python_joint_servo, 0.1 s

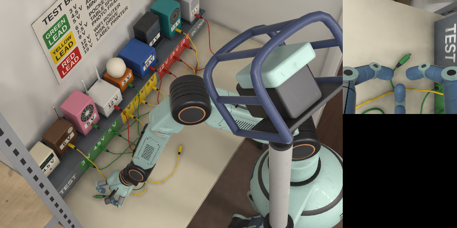R joints -39 43 110 29 -15 34, 463 376 43, 48 31 -82, 81 -51 29, 22, tips 0 -19 133, 16 9 133, -17 10 133. Torso joints 287. Base. Camera -158 716 1541, 34 -41 -84, -83 -55 -7
arm.servo_j([-0.677, 0.745, 1.913, 0.506, -0.256, 0.599])
arm.gripper.move(0.022)
arm.move_thumb(0.000, -0.019, 0.133)
arm.move_index(0.016, 0.009, 0.133)
arm.move_middle(-0.017, 0.010, 0.133)
torso.move(0.287)
base.move(0.000, 0.000, 0.000)

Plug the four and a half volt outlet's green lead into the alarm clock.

arm.servo_j([-0.666, 0.786, 1.855, 0.493, -0.236, 0.594])
arm.move_thumb(0.000, -0.020, 0.133)
